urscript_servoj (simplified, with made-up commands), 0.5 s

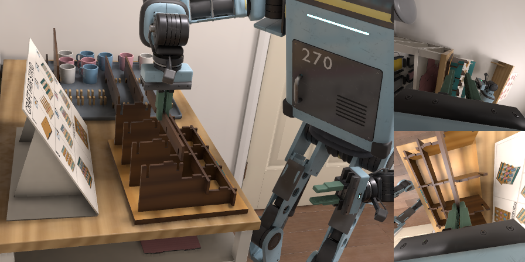R joints 96 37 -73 95 80 -100 -6, 515 -198 180, -1 -1 -100, 88 -48 0, 5. L joints 54 51 -116 122 -83 -77 25, 308 139 50, 90 -43 1, -1 1 100, 24. Torso joints 462. Base. Camera 1312 583 724, -68 -57 -46, -68 72 12
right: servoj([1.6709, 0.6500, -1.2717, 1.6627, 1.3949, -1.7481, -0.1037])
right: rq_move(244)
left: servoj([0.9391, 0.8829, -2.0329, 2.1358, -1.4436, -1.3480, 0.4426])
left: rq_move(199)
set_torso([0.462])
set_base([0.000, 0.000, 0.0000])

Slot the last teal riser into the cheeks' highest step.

right: servoj([1.6448, 0.6521, -1.2803, 1.6628, 1.3709, -1.7210, -0.1078])
right: rq_move(255)
